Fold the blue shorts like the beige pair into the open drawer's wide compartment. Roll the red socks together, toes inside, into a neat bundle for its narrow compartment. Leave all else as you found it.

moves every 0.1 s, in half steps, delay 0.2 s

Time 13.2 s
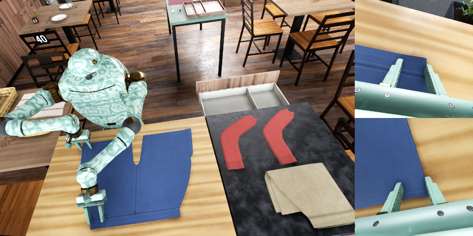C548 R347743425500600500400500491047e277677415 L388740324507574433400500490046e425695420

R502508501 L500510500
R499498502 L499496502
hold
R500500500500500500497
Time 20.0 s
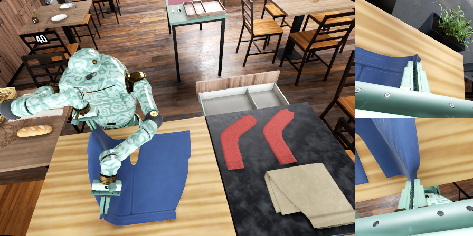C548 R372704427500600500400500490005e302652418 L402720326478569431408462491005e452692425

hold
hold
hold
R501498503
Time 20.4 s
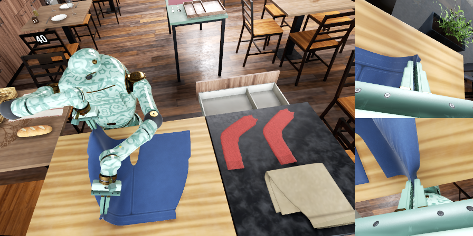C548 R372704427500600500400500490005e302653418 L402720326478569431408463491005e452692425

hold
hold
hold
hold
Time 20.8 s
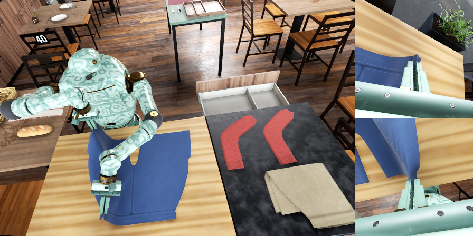C548 R373704427500600500400500490005e302652418 L402720326479569431408463491005e452692425

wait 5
B500501500
B500509500
B500522500
B500536500
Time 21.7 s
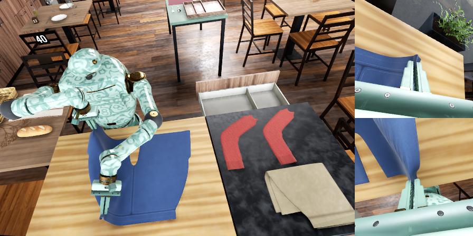C548 R373704427500600500400500490005e302652418 L402720326479569431408463491005e452692425

R505498503499500502500 B500546500
B500552500
B500554500
B500552500
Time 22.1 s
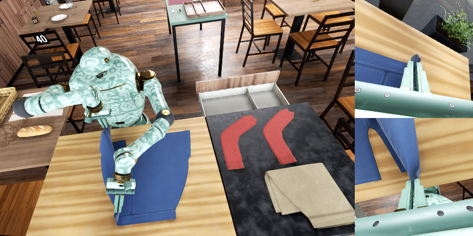C548 R390703429500600500400500490005e316652419 L419720328479569431408463491005e467692426

B500545501
B500534501
B500521500
hold
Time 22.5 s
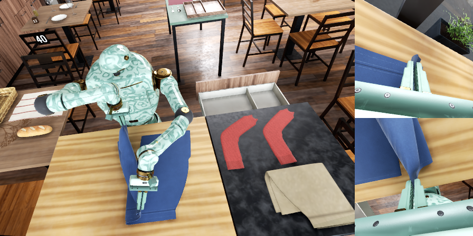C548 R410703430499600500400499490005e339652421 L440720329478569431408462491005e489692428

hold
hold
hold
hold
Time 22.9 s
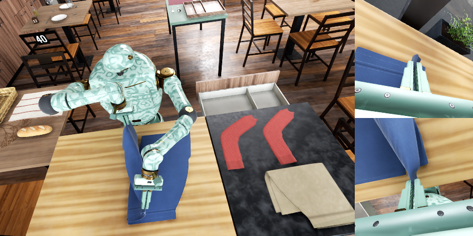C548 R414703431500600500400500490005e344652422 L444720330479569431408463491005e494692429

hold
hold
hold
hold
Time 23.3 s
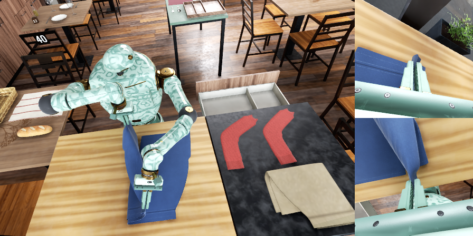C548 R415703431500600500400500490005e344652422 L444720330479569431408463491005e494692429

hold
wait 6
L499498502
L497498501 B500501500
L493498501 B500503500
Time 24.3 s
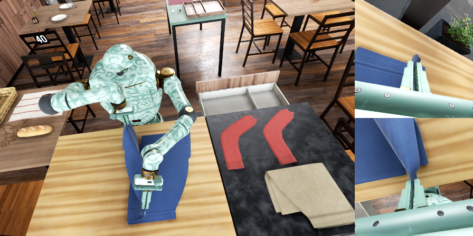C548 R415703431500600500400500490005e344652422 L444720330479569431408463491005e494692429

L491498500 B500505500
L487498500 B500506500
L482498500 B500508500
L480498499 B500509500
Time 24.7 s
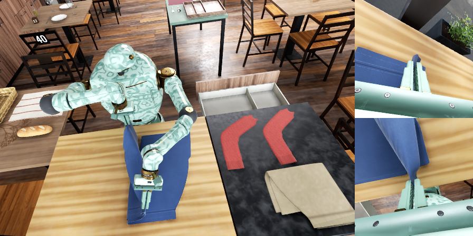C548 R416703431500600500400500490005e345652422 L444720330479569431408463491005e495692429

L480498499 B500511500
L476498499 B500512501
L474498498 B500513500
L472496497 B500514500
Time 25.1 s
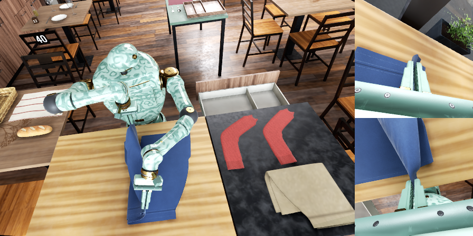C548 R421703431500600500400500490005e350652422 L444720330479569431408463491005e496692428

L467496499 B500515500
L470498498 B500515500
L468498497 B500516500
L465498498 B500516500
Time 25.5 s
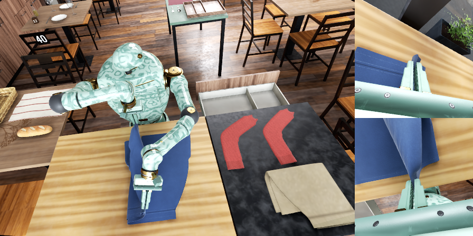C548 R427703432499600500400499490005e356652423 L444720330479569431408463491005e497692427

L467498499 B500516500
L470498498 B500516500
L470498498 B500515500
L470498498 B500514501
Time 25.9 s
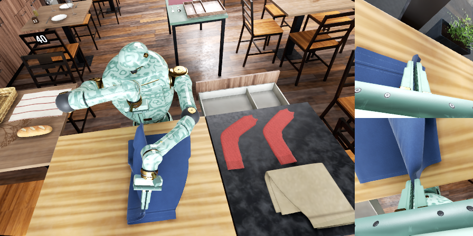C548 R434703433499600500400500490005e363652423 L444720330479569431408463491005e497691427

L470498498 B500514501
L474498498 B500513500
L476498499 B500512500
L476498499 B500511500
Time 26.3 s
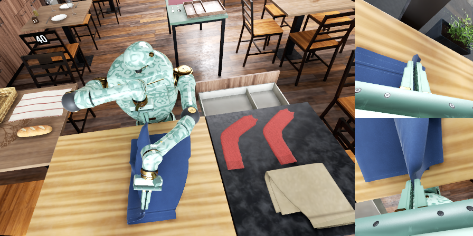C548 R440703433499600500401499490005e369652424 L444720330479569431408463491005e498691426

L480498499 B499510500
L485498499 B499508500
L488496501 B500506500
L490498502 B500505500
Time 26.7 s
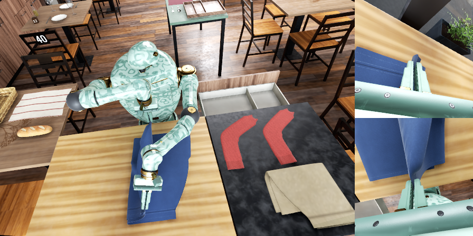C548 R445704434499600500401499490005e374652425 L444720330479569431408463491005e497690427

L494500499
L497498501 B500501500
hold
hold
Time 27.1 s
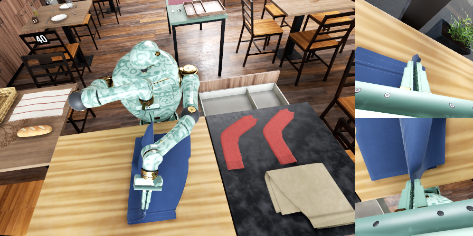C548 R447703434499600500401499490005e376652425 L444720330479569431408463491005e497690427

hold
hold
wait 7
Le503484499
hold
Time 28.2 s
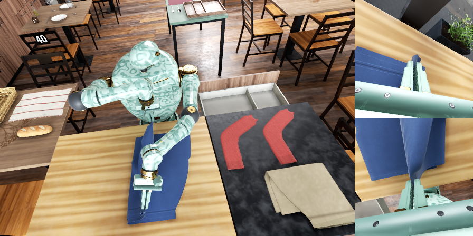C548 R447703434500600500401500490005e377652425 L444720330479569431408463491005e497690427

R512504504 L505498503
R527512505499500502500 L512504504499500502500
R538518505 L517506502
R540522505499500502500 L517508502501500503500
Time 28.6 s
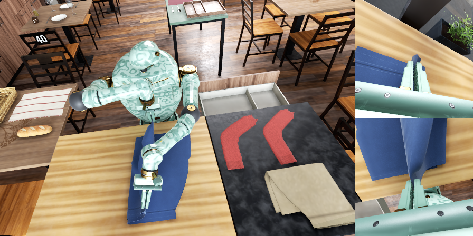C548 R448704434500600500400500490005e378652425 L444720330479569431408463491005e498688427

R540526505498500504500 L517510502501500503500
R544528506 L519512503498500504500
R546532507501500503500 L521514504
R544534506500502504500 L519516503499500502500
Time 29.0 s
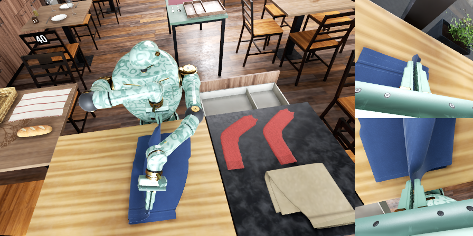C548 R457710435496600499401496490005e388654425 L448723330478569431408461491005e502690427

R542536505 L517516502
R540540505499500502500 L517516502499500502500
R538540505498500504500 L517520502499500502500
R536542505498500504500 L516522504
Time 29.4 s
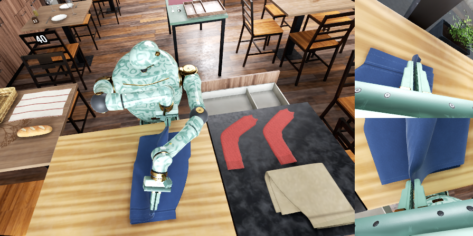C548 R467718436493600499401493491005e399658425 L453727331477568431409460491005e507693428

R533542505500500504500 L514520503499500502500
R529542505500500504500 L513520502501500503500
R527542505 L511522501
R523542503499498502500 L511522501499500502500
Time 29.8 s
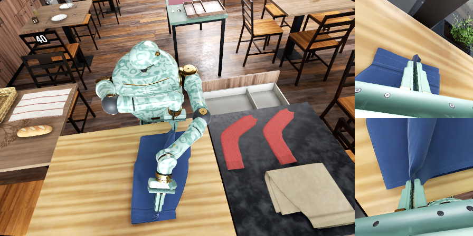C548 R475728437489599499401489491005e410663427 L456732331476568431409459492005e511696428

R519538503500498504500 L509520500
R516532504 L508518502499500502500e508504502
R512520504 L504510502
R503508504500500500500
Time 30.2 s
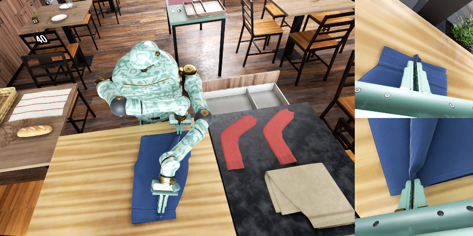C548 R480737437486599499401486491005e417669429 L458737331475568431410458492005e513699429

R499498502
hold
R501498503500500500540 L500498500500500500540
R501498503500500500540 L500498500500500500540
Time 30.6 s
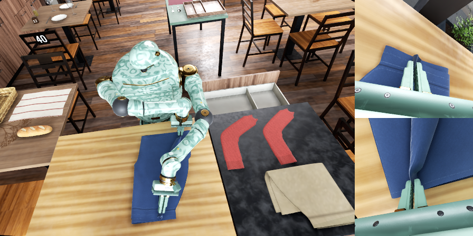C548 R481739437486599499401486491005e419670430 L459738331475568431410458492005e514699429

R499498502500500500540 L499498502498500499540
R499498502500500500540 L499498502498500499523
R500500500500500500540
R500500500500500500526
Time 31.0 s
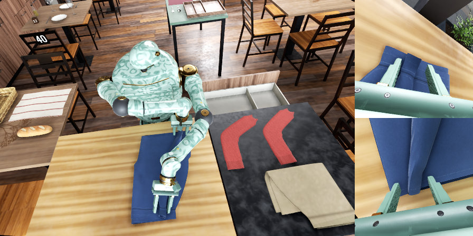C548 R481739437486599499401486491057e419670430 L459738331475567431410458492051e514699429

hold
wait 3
R499498502
R500488500501500498500 L510486503
R500474500500500496500 L523470503501500498500
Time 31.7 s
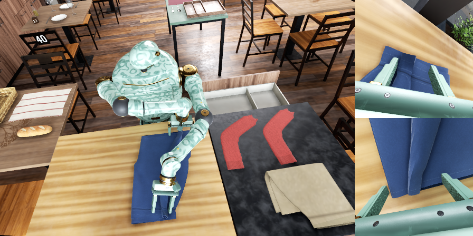C548 R481739437486599499401486491110e419671430 L459738331475567430410458492064e514699429

R496454498501500494500 L530456506504500496500
R491440496501500494500 L528448512506502492500
R486434493499500493500 L523448516510502489500
R480436490498500495500e465470494 L520446519513504488500
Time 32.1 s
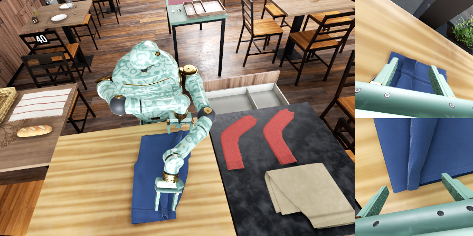C548 R481733437489599499401489491110e416667429 L463732332476569431409460491064e517696430

R473438487497500496500 L519444521513504488500
R466438483496500496500 L519444521513502487500
R459440484496500496500 L516446521513502487500
R454440481497500496500 L515446523513504487500
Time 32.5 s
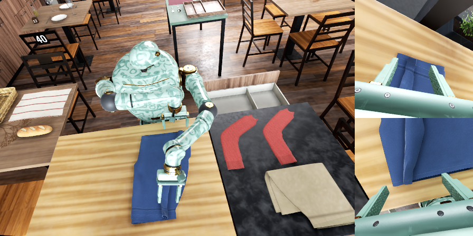C548 R475717433494600497401494491110e409660428 L469719336482577439405470491064e519688430

R450444479497500496500 L514450525515504487500
R445448477495500497500 L514450525513502487500
R442454478496500498500 L508454524513502488500
R444460478497500496500 L506458523513502488500
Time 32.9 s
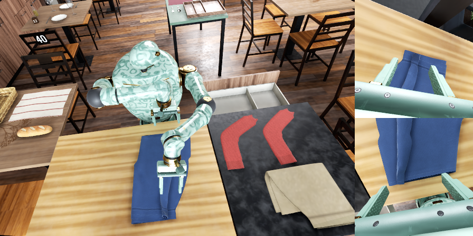C548 R465705429498600494400497491110e396652428 L472708341488584448402481490064e516679430

R445466479497500496500 L507466521510502489500
R449472481 L504470520509502491500
R468484488498500499500 L503480513
R488494496
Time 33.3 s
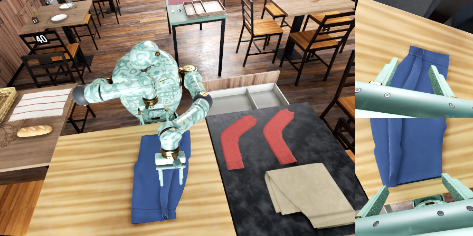C548 R452696424501600492400500491110e382647428 L474699346495589455401490491064e513672430

hold
hold
R487500498502508501492 L494500508504508497540
R476500495502516501500 L491500513504516496540
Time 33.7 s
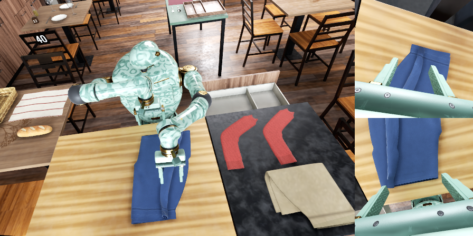C548 R450695423501600491400500491110e378646428 L474698347496590456401491491064e511670430

R470500494501518498492 L488502514504522496528
R470500494501518498500 L489504517506524496500e502496501
R466502492502520501492 L488506519507526495500
R464502491502522501500 L488506519505526494500
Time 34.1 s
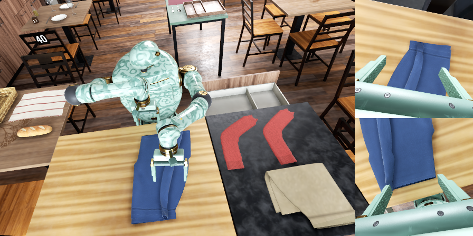C548 R444695421501600492400501502095e374647428 L472699349493591460400494504110e511671430

R462502490503524499492 L486510520507528495500
R462502487503524499500 L486510520507528495500
R460504487503526499491 L485512521508530493500
R461504485503526499500 L486514524508532493500
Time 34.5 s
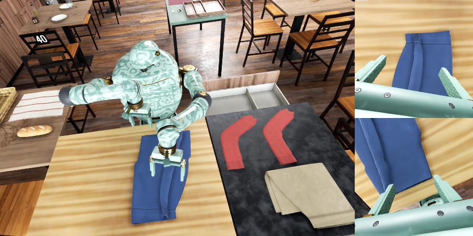C548 R437696419500600494401501517079e367648428 L470700353490593466402497522110e512671430

R462504483503526499500 L485516526508532493500
R462504483503528499500 L487518527508532493500
R460506482502530501500 L485520526508534493500
R461506480504530502500 L484520528510536494500
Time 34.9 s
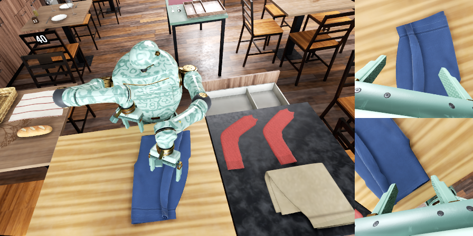C548 R428697415500600496408501539070e359650429 L466704358488596475412501547110e511673430

R463506479503528499500 L486520529510534494500
R464506478503528499500 L486522529508534493500
R464506478503528499500 L486522529508534493500
R465506476503530499500 L486522529508536493500
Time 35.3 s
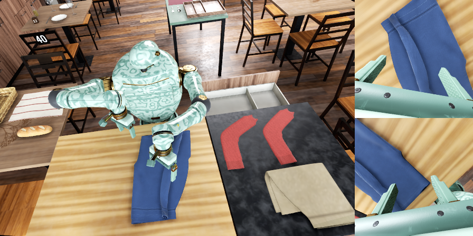C548 R419699410500600499419500558070e352652430 L463709364487598485427501569110e510676429

R465506476500530500500 L486524529506536492500
R468506475500530500500 L487528527504534493500
R471506474500530500500 L487530527501534494500
R471508472500530500500 L488532528501534494500
